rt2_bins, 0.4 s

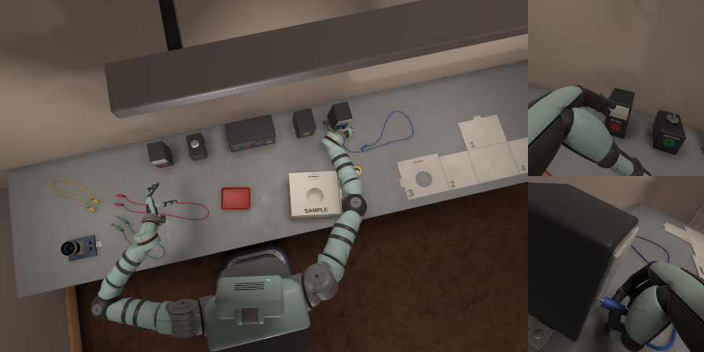R 665 -540 38, 40 -1 -91, -1 -100 1, 0, tips 11 30 90, 15 48 92, 6 38 53. L 522 253 217, 45 -64 -62, -82 -57 0, 81, tips 13 10 103, 18 -89 104, 3 -89 105. Base. Camera 257 -75 1510, 19 -5 -98, -23 -97 0

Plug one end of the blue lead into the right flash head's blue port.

0 130 128 128 128 128 128 255 128 128 128 128 128 128 128 128 128 128 128 128 128 128 128 0 128 128 128 128 128 128 128 128 128 128 128 128
